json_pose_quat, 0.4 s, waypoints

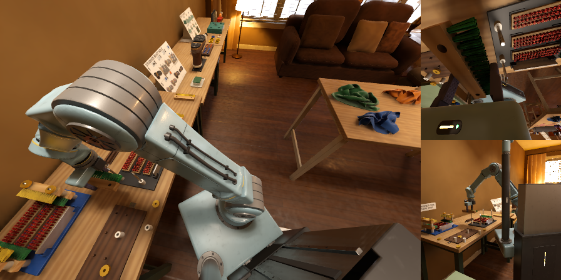R 381 402 970, 0 0 -100, 77 -63 0, 56. Camera 4 150 1466, 52 -28 -81, -47 -88 0
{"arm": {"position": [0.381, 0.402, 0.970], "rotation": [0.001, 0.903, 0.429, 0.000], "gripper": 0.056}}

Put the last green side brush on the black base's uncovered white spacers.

{"arm": {"position": [0.416, 0.339, 0.959], "rotation": [0.001, 0.904, 0.429, -0.001], "gripper": 0.047}}
